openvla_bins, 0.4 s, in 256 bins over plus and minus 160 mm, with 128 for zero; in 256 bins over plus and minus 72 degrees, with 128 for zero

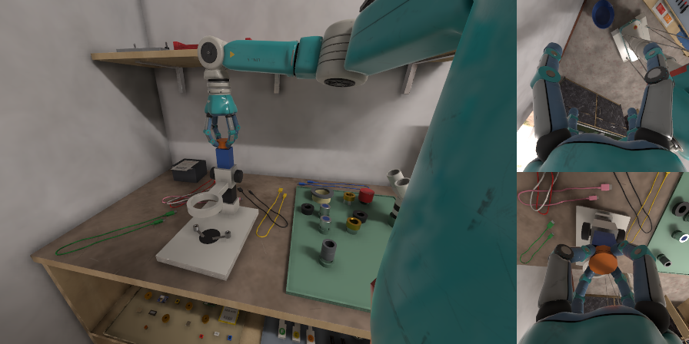R -100 -87 545, 0 91 41, 63 32 -71, 33, tips 0 -23 122, 24 0 123, 0 23 122, -23 0 122. L -420 -68 -198, 3 93 38, 36 -36 86, 126, tips 0 73 123, 73 0 123, 0 -73 123, -73 0 123. Base. Head -53 24. Camera 403, 0 -91 -41

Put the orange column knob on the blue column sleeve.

128 128 129 129 204 163 37 128 127 128 129 128 129 128 129 129 127 128 128 128 128 128 128 128 128 255 128 128 128 128 128 128 128 128 128 128 128 128 128 128 128 128 128
